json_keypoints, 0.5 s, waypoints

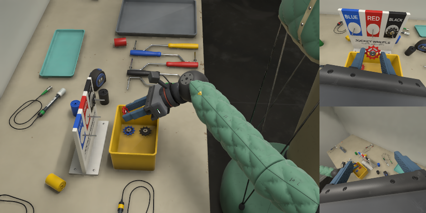R 622 -269 1368, 74 53 -40, 57 -82 -3, 110. L 712 120 965, 85 -18 -49, -30 -94 -17, 40. Camera 782 883 1762, -15 -69 -71, -98 21 0
{"right": {"points": [532.4, -333.6, 1416.2, 584.5, -216.2, 1370.2, 659.0, -322.7, 1366.4]}, "left": {"points": [609.6, 142.3, 1024.0, 702.8, 92.3, 959.9, 720.8, 148.7, 970.2]}}

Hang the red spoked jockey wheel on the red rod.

{"right": {"points": [532.2, -333.4, 1416.3, 584.3, -216.0, 1370.2, 658.8, -322.5, 1366.6]}, "left": {"points": [623.3, 146.8, 975.6, 732.8, 92.8, 964.4, 745.5, 141.5, 967.1]}}
